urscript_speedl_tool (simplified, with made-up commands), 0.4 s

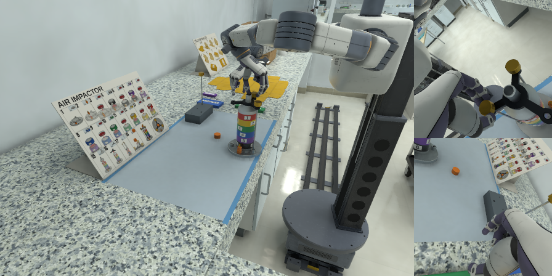R 165 454 1291, 0 100 0, -82 0 -57, 37, tips 15 11 125, 15 82 125, 6 44 74, -10 40 66, -21 39 60. L 181 338 954, 0 100 0, -88 0 47, 21, tips 19 -29 124, 24 -66 125, 6 -64 125, -10 -43 56, -22 -42 51. Base. Camera 567, 0 49 87, 100 0 0

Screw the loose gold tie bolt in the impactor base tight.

right: speedl(in_tool([0.000, 0.000, 0.000, 0.00, 0.00, 0.00]), a=5)
right: rq_move(157)
right: set_thumb([0.000, 0.000, 0.000])
right: set_index([0.000, 0.000, 0.000])
right: set_middle([0.000, 0.000, 0.000])
right: set_ring([0.000, 0.000, 0.000])
right: set_little([0.000, 0.000, 0.000])
left: speedl(in_tool([0.001, -0.001, -0.017, 0.00, 0.00, -0.79]), a=5)
left: rq_move(179)
left: set_thumb([0.001, 0.016, 0.002])
left: set_index([0.000, -0.012, 0.001])
left: set_middle([-0.001, -0.010, 0.001])
left: set_ring([0.000, 0.000, 0.000])
left: set_little([0.000, 0.000, 0.000])
set_base([0.000, 0.000, 0.000])
